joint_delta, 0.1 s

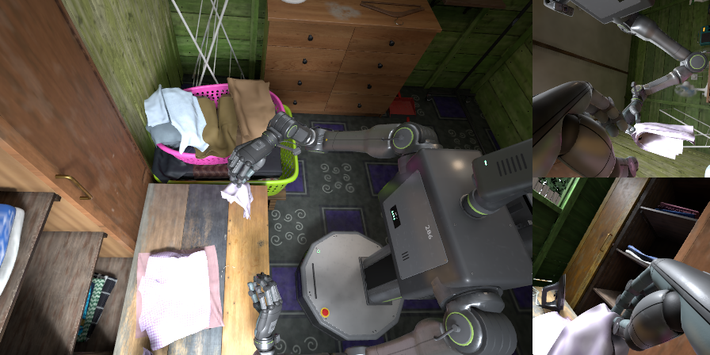R joints 27 33 124 60 -66 2, 631 -193 751, 39 47 -79, 62 49 60, 0, tips 18 51 146, 25 68 149, 5 68 149, -15 64 145, -33 66 130. L joints 14 13 86 126 -81 -132, 568 107 602, 48 -87 -5, 59 36 -72, 40, tips 18 -27 148, 25 -85 149, 5 -84 149, -15 -85 145, -33 -87 130. Torso joints 656. Camera 624 276 1616, -8 -49 -87, -100 2 8

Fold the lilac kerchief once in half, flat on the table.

R549477471590482435500t501509497i499494498m500496498r500500500l500500500 L504492484517463443501t500500500m500499501l500500500
